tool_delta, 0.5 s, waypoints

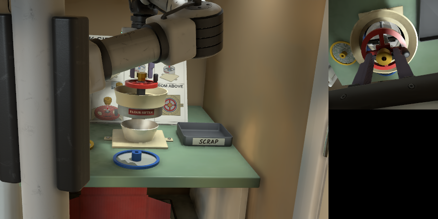R -52 171 1055, 0 100 0, 98 0 18, 37. Base. Camera 1221, 1 25 97, 100 -6 0

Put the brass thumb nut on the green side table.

R500500500500500596500 B500500500
